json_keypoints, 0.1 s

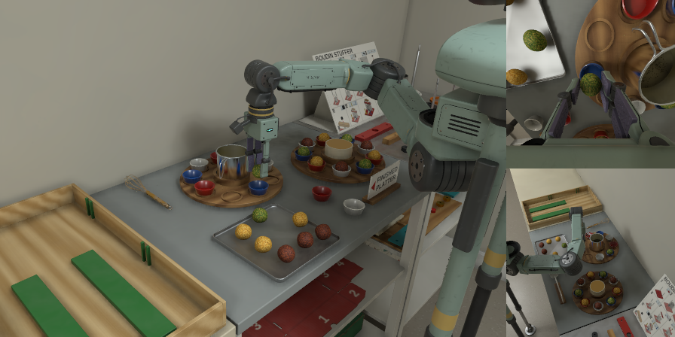R 646 122 913, -1 0 -100, 97 -23 -1, 35. Base. Camera -85 892 1445, 62 -64 -45, -71 -71 2
{"arm": {"points": [647.3, 121.0, 1032.9, 619.8, 127.7, 913.1, 673.2, 115.4, 912.7]}, "base": [0.0, 0.0, 0.000]}

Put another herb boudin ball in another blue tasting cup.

{"arm": {"points": [650.2, 120.1, 1028.8, 624.4, 126.4, 908.8, 676.1, 114.4, 908.8]}, "base": [-0.1, 0.2, 0.000]}
